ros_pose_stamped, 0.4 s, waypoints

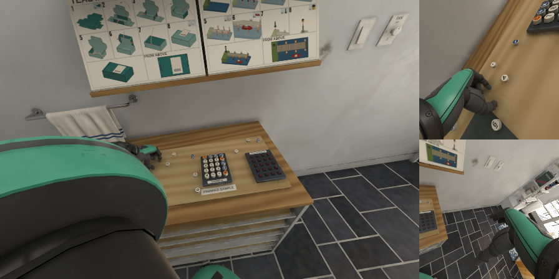R 482 -73 1281, 0 0 -100, 100 0 0, 96, tips 15 -12 123, 21 106 124, 4 106 125, -13 107 122, -28 104 102. L 247 593 775, 1 0 -100, -95 -31 -1, 18, tips 15 -24 125, 16 -70 125, 6 -44 75, -10 -40 66, -21 -39 59. Base. Head 43 34. Camera 129 60 1284, 51 56 -65, 67 -73 -10
right_pose: {position: {x: 0.4817, y: -0.0728, z: 1.2806}, orientation: {x: 0.707, y: 0.707, z: 0.001, w: 0.000}}
right_gripper: {position: 0.0960}
right_thumb: {thumb_x: 0.0149, thumb_y: -0.0120, thumb_z: 0.1231}
right_index: {index_x: 0.0211, index_y: 0.1056, index_z: 0.1242}
right_middle: {middle_x: 0.0039, middle_y: 0.1063, middle_z: 0.1253}
right_ring: {ring_x: -0.0126, ring_y: 0.1067, ring_z: 0.1216}
right_little: {little_x: -0.0281, little_y: 0.1044, little_z: 0.1022}
left_pose: {position: {x: 0.2469, y: 0.5928, z: 0.7750}, orientation: {x: -0.809, y: 0.588, z: -0.002, w: 0.002}}
left_gripper: {position: 0.0180}
left_thumb: {thumb_x: 0.0150, thumb_y: -0.0238, thumb_z: 0.1246}
left_index: {index_x: 0.0155, index_y: -0.0700, index_z: 0.1253}
left_middle: {middle_x: 0.0064, middle_y: -0.0436, middle_z: 0.0747}
left_ring: {ring_x: -0.0098, ring_y: -0.0404, ring_z: 0.0659}
left_little: {little_x: -0.0215, little_y: -0.0391, little_z: 0.0593}
base: {forward: 0.0000, left: 0.0000, turn_left: 0.000}
head: {pan: 0.750, tilt: 0.601}

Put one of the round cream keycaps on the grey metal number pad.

right_pose: {position: {x: 0.4819, y: -0.0725, z: 1.2806}, orientation: {x: 0.707, y: 0.707, z: 0.000, w: 0.000}}
left_pose: {position: {x: 0.2426, y: 0.5944, z: 0.7981}, orientation: {x: -0.809, y: 0.588, z: -0.002, w: 0.002}}
left_gripper: {position: 0.0182}
left_thumb: {thumb_x: 0.0151, thumb_y: -0.0242, thumb_z: 0.1246}
left_index: {index_x: 0.0154, index_y: -0.0701, index_z: 0.1253}
left_middle: {middle_x: 0.0063, middle_y: -0.0435, middle_z: 0.0748}
left_ring: {ring_x: -0.0099, ring_y: -0.0403, ring_z: 0.0658}
left_little: {little_x: -0.0213, little_y: -0.0391, little_z: 0.0593}
base: {forward: -0.0001, left: -0.0002, turn_left: 0.000}
